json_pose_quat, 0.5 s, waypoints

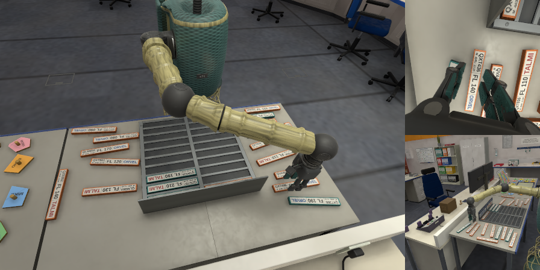R 848 211 78, 0 -1 -100, -98 19 0, 41. Base. Camera 1127 -271 817, -61 20 -77, 25 97 5
{"arm": {"position": [0.848, 0.211, 0.078], "rotation": [0.003, 0.636, -0.772, 0.002], "gripper": 0.041}, "base": [0.000, 0.000, 0.000]}

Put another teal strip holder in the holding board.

{"arm": {"position": [0.910, 0.253, 0.055], "rotation": [-0.002, 0.613, -0.790, 0.003]}}
